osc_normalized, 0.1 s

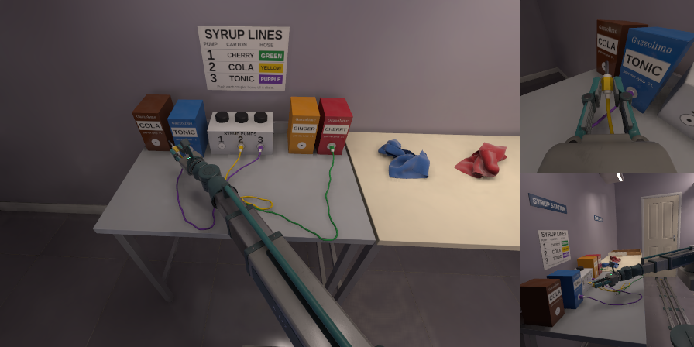R 733 511 952, 70 70 -9, 71 -69 12, 19. Base. Head 2 44. Camera 37 173 1523, 71 3 -70, 4 -100 0

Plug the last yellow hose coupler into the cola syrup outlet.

[0.011, 0.089, -0.015, 0.036, 0.046, -0.102, 0.99, 0.000, 0.000, 0.000, 0.000, 0.000]
